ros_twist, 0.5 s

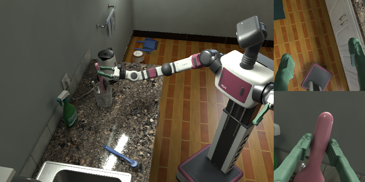R 593 -601 291, 78 -59 22, -61 -79 4, 27. L 296 295 450, 53 20 -83, 67 -70 26, 100. Camera 1074 493 1243, -41 -59 -69, -82 58 -1

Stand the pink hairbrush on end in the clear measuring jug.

right_twist: {linear: {x: -0.004, y: 0.002, z: -0.104}, angular: {x: 0.00, y: 0.00, z: 0.03}}
right_gripper: {position: 0.000}
left_twist: {linear: {x: 0.000, y: 0.000, z: 0.000}, angular: {x: 0.00, y: 0.00, z: 0.00}}
left_gripper: {position: 0.100}
